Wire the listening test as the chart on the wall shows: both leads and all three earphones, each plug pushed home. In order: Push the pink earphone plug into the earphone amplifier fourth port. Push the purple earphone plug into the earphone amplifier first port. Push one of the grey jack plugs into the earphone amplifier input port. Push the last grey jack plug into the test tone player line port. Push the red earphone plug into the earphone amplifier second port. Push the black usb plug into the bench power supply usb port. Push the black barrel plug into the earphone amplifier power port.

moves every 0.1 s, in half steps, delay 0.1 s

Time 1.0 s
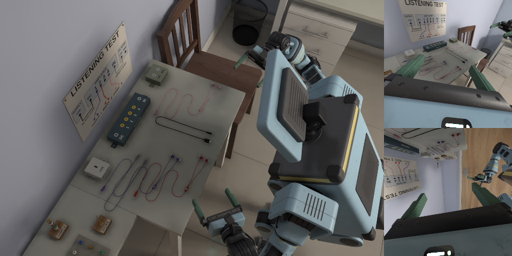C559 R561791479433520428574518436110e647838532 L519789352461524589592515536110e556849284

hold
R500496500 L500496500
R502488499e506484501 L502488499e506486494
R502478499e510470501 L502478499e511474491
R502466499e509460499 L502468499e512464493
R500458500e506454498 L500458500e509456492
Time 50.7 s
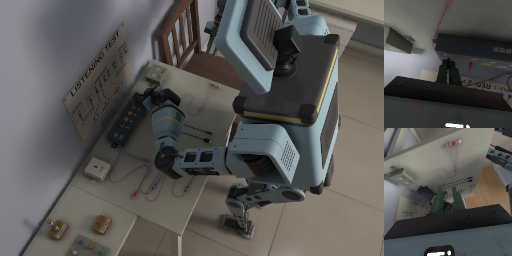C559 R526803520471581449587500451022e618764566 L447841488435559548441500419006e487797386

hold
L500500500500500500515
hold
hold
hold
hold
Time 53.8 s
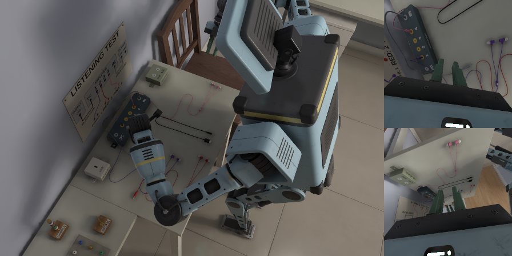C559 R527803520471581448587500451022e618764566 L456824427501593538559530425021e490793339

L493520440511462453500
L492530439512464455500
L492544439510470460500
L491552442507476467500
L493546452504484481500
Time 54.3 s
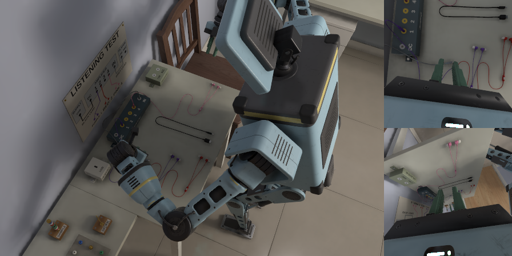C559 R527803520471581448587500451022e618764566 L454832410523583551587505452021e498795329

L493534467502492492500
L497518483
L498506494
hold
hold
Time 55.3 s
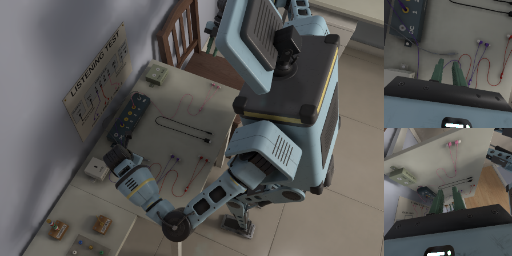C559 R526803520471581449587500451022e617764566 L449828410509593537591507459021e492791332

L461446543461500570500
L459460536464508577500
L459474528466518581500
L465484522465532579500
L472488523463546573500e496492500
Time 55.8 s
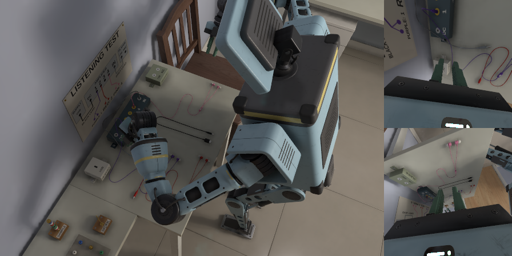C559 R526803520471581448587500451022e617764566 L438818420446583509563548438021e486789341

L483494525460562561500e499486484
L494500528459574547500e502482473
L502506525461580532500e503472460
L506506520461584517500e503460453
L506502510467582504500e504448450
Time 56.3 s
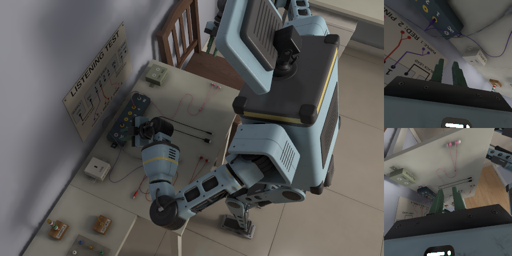C559 R527803520471581448587500451022e617764566 L437818427429564530487530405021e486782334

L509498499473574491500e504442455
L509494492481556477500e498444471
L507490489485538462500e490452492
L514498489482522445500e481472519
L521504489478512431500
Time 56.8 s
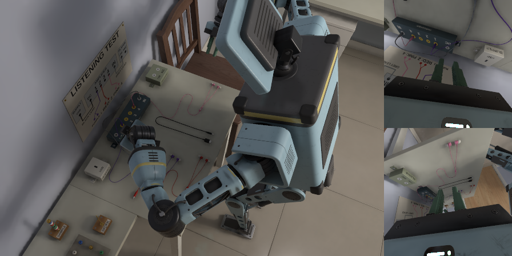C559 R527803520471581449587500451022e618764566 L439817425467584542451523416021e485769329

L529520489472506423500
L525528487467500422500
L520536487466498427500
L515542486468496438500
L509546485466494446500
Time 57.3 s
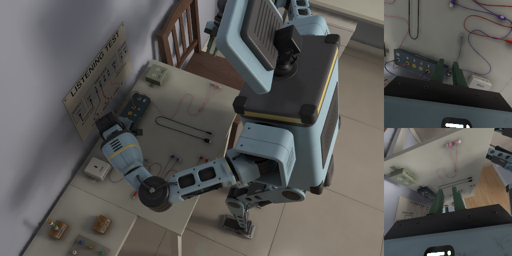C559 R526803520471581449587500451022e617764566 L445826421530594517468527409021e476771351

L508548486465490456500
L507550489464490466500
L506546487465490475500
L505536490469492484500
L504524491477496491500
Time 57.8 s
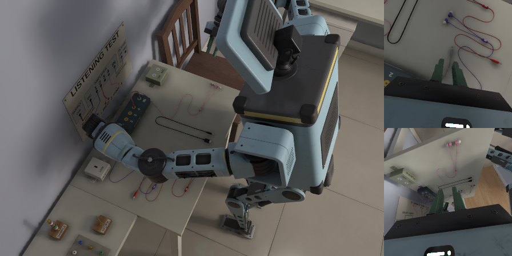C559 R526803520471581449587500451022e617764566 L447838417557582493482505402021e476775376

L501512494489498498500
hold
hold
hold
L509506499500500500496
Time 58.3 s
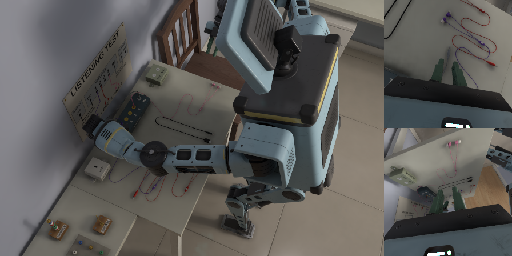C559 R526803520471581449587500451022e617764566 L447839417559580490483500401021e476776380

L519514497
L533524496500498500500
L541530493
L538534493499498498500e503516463
L527530495e502512477
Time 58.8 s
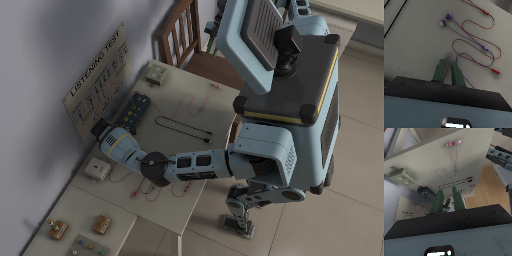C559 R527803520471581448587500451022e617764566 L456847415559580490484499401017e477780370

L515524498e504510491
L506518498e504508500
L502516499e503506505
L500512500
L500508500
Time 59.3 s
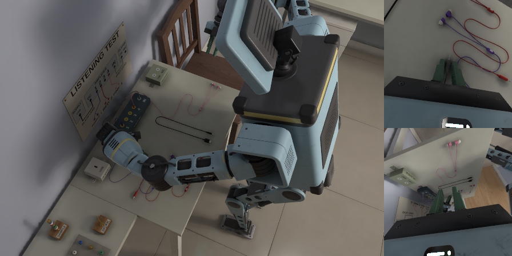C559 R526803520471581449587500451022e617764566 L458851415559580490484500401017e478782370

L500508500
L500508500
L500508500
hold
hold
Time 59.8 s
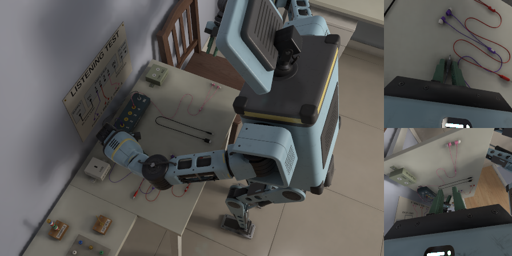C559 R527803520471581448587500451022e617764566 L458852415559580490484500401017e478783370

L498506501
L497504502
hold
L497504502501500502482
hold
hold
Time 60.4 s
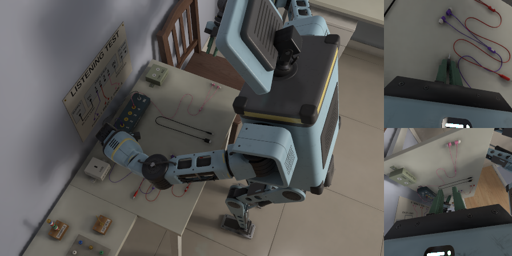C559 R527803520471581448587500451022e617764566 L457852415559580490484500401007e478783371

hold
L498500501
L498486501
L500464500501500502500
L501436497504502507500
L501416494507504512500
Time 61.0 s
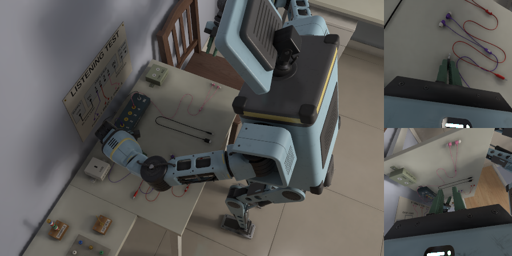C559 R526803521471581448587500451022e617764566 L457844415557582491483501401006e477779365

L499406491514510522500
L500406488519514530500
L500408486522516535500e507448413
L504412483525518539500e514448413
L504412483526518541500
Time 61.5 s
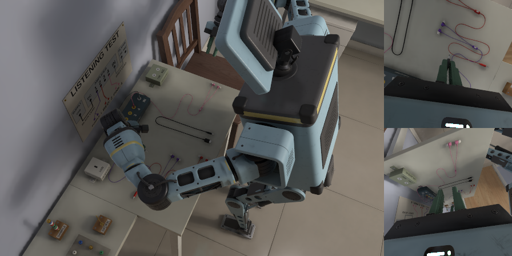C559 R526803520471581448587500451022e618764566 L457819412530596502469511406006e477766343

L503410482525518539500
L503414482520516532500
L505422485516512525500
L504440488510508515500
L504454491505504508500
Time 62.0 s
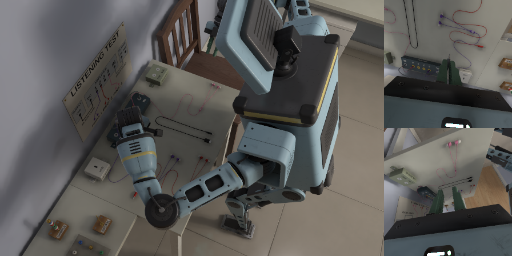C559 R527803520471581448587500451022e618764566 L458797407503599517453516413006e483758328

L505464492
L503470493501500502500
L501484494
hold
L500500500
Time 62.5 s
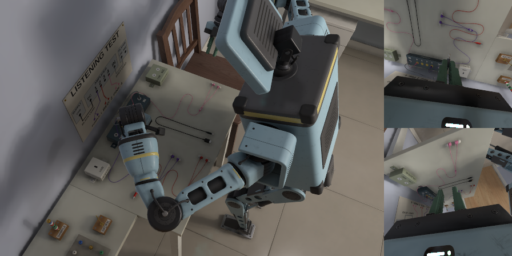C559 R527803520471581448587500451022e617764566 L459791406501598518453516413006e484756326

hold
hold
hold
L504500502
L516504511
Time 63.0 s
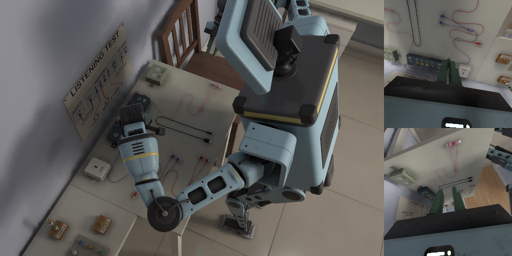C559 R526803520471581449587500451022e617764566 L460791406501598518453516413006e484756326

L532508525501502502500
L554512541502502503500e491500515
L576514556503502505500
L585516567506504510500
L585520574509506514500
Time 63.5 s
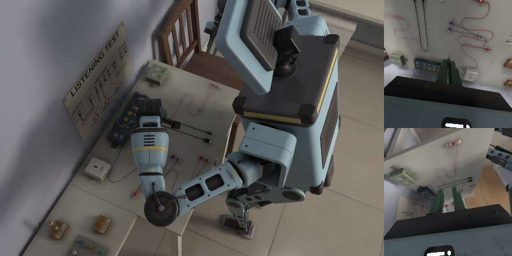C559 R527803520471581449587500451022e617764566 L478794420495598521449516415006e481757332

L577522581511508514500
L565524591513510518500
L548526602515510519500e473520595
L531526608514510522500e480518603
L512526613516510525500e488522600
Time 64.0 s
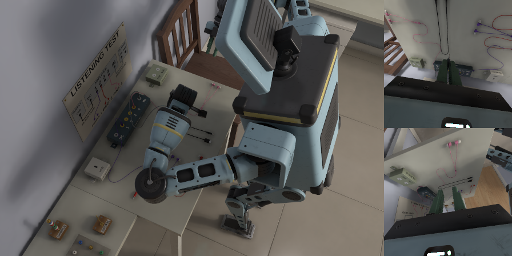C559 R527803520471581449587500451022e617764566 L491801444482593532440515421006e474763356

L497528615516512525500
L488530616516512525500
L484526617519512526500
L486526616519512526500e511522578
L486526616517512527500e514518579
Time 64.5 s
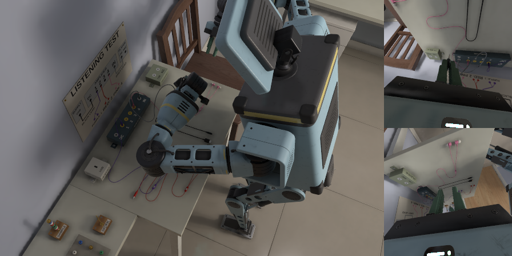C559 R526803520471581449587500451022e617764566 L489808476466581548429511431006e474770380

L483526615516510525500e521520579
L480528614515510524500e526524576
L473530611514510522500e529522572
L463536606512508519500e532524565
L444538595511508517500e530520555
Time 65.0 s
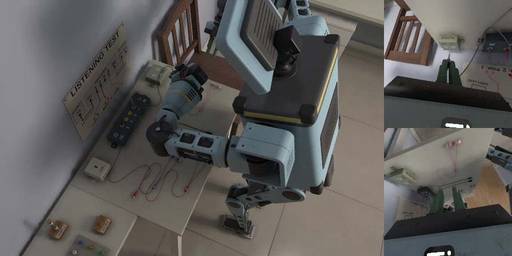C559 R527803520471581449587500451022e617764566 L484816507456565562421504439006e482775401

L429544578509506514500e527518542
L418552557506504510500e525522532
L419556540504502507500e523522526
L438552522e519520519
L463542509501500502500e516516514
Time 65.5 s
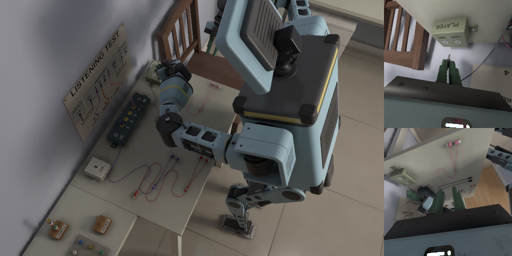C559 R526803520471581449587500451022e617764566 L466830523453558567418501442006e489781411

L479524501
hold
hold
hold
hold
hold
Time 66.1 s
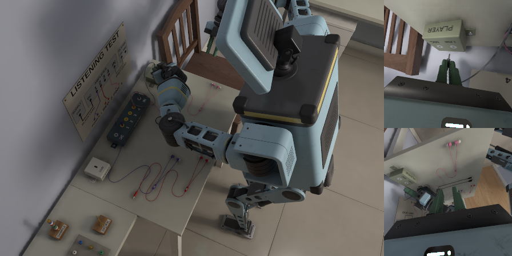C559 R526803520471581448587500451022e617764566 L464833523453558567418500442006e490782411

L496508498
L495516496
L495520496
L495522496
L498520497
L502516499
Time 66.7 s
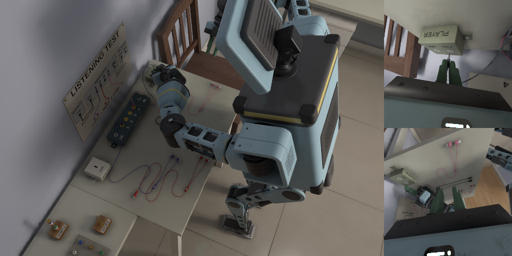C559 R526803520471581448587500451022e617764566 L463837522453558567419500442006e491785411

L500508500
hold
hold
L500514500
L500526500
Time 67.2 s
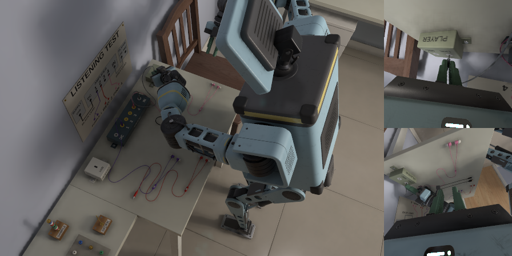C559 R527803520471581449587500451022e617764566 L463839522453557567418500442006e492785411

L500532500
L501536497
L501538497
L501536497
L502524496
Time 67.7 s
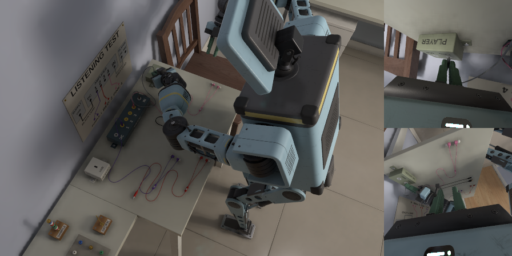C559 R527803520471581449587500451022e617764566 L462841522452555568418500442007e493788411

L502504496
L502500496
L502496496
hold
hold
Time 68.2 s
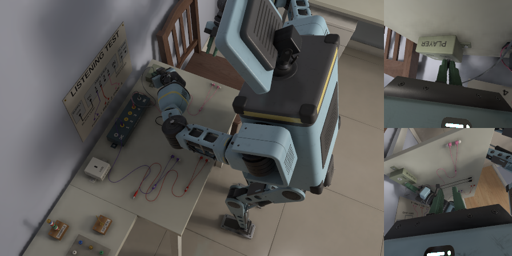C559 R526803521471581448587500451022e618764566 L462841522453558567418500442006e493787412

L500500500
hold
hold
hold
L501500497500500500515
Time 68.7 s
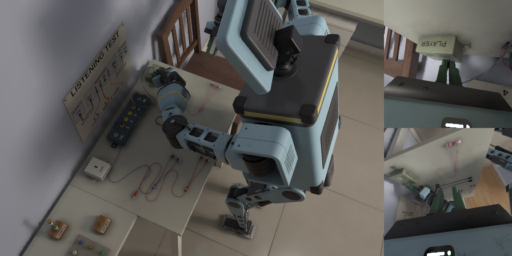C559 R526803520471581449587500451022e618764566 L462841522453558567418500442006e493787412

hold
hold
hold
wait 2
L510486486
L523470469
